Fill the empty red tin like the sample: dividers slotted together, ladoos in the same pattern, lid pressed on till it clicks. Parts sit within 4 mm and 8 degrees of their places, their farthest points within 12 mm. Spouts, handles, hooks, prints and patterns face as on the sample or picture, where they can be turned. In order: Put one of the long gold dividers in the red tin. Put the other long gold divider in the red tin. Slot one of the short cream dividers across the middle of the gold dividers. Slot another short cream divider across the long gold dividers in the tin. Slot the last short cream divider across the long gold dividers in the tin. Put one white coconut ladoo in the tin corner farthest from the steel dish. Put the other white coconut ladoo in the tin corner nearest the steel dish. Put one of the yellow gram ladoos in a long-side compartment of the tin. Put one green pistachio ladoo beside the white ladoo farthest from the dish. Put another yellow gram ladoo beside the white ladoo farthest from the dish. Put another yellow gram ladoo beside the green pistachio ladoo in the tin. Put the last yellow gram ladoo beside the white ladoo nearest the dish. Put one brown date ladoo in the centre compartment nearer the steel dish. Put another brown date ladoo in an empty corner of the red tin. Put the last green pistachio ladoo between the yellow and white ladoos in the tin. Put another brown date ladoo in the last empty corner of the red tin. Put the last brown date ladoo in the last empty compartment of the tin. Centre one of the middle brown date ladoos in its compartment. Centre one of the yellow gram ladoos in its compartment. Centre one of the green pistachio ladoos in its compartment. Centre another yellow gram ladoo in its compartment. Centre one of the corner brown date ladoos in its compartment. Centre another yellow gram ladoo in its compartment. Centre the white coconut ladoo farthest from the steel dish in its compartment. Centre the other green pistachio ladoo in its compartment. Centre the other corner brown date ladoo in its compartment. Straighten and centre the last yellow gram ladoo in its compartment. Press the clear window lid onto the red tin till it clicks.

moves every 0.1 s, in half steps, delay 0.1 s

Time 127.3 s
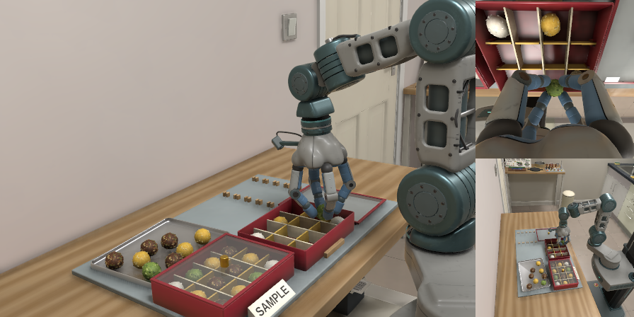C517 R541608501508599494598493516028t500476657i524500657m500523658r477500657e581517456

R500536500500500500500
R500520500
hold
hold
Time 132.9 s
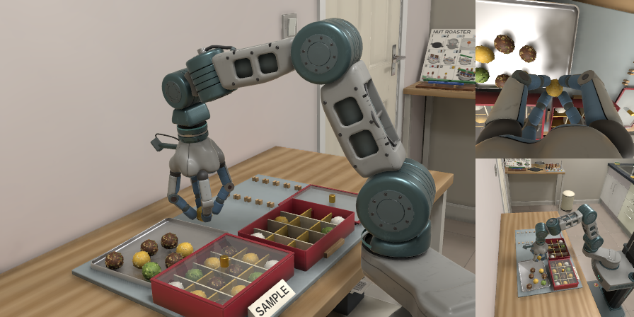C517 R480605504505599509596493526028t500476657i523500657m500523657r477500657e537524464

R598492526500506500500
R604500524500506500500e580486503
R602500525500506498500
R602500527500506498500
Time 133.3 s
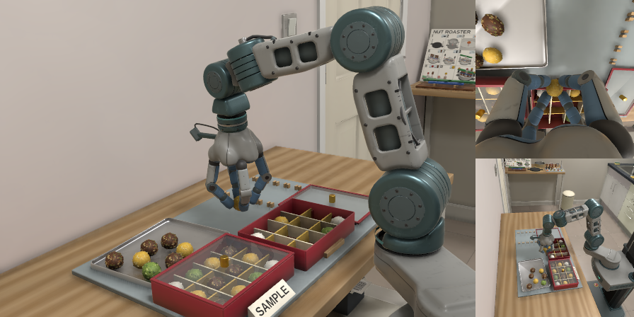C517 R501603509505599509597493522028t500476657i523500657m500523657r477500657e552520464

R602500527500506500500
R602500527500506500500
R602500527500506498500
R595506524500506498500
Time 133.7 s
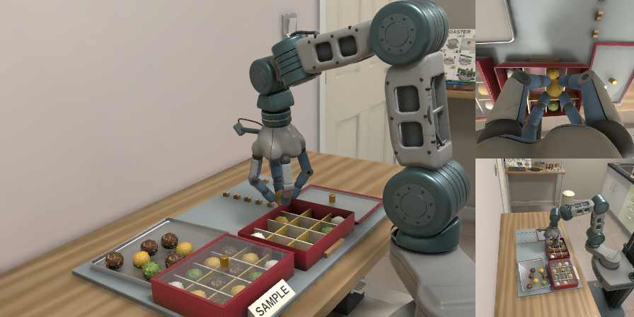C517 R523603515506599509598493518028t500476657i523500657m500523657r477500657e567518462

R587516522
R556530514500504500500
R524542505
R504544501
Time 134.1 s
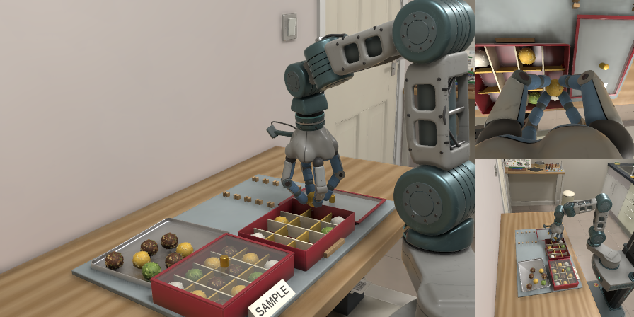C517 R538608518506599509599493515028t500476657i523500657m500523657r477500657e576517460

R502538500
R500522500
hold
hold
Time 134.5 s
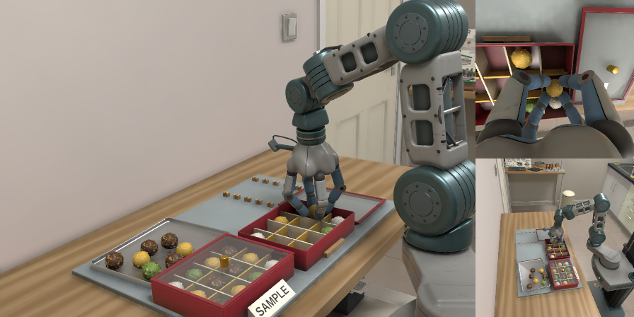C517 R538615518506599509599493515028t500476657i523500657m500523657r477500657e575517462

hold
R500500500t500502499i496500498m500496498r504500498
Rt500501500i501500500m500499500r501500500
Rt500498500i502500500m500502500r498500500
hold
